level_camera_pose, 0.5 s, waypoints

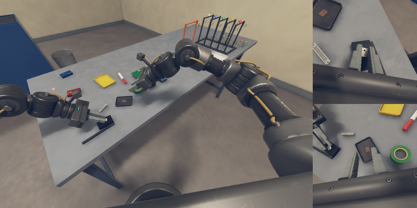R -115 371 436, -76 63 14, 19 0 98, 29. L -247 453 308, 73 66 17, 22 0 -98, 14. Camera 490, 0 75 66, 100 0 0
R471593359424563514519500598029 L438613327573566517522500402014

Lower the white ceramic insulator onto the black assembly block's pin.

L440614327573566517522500402012
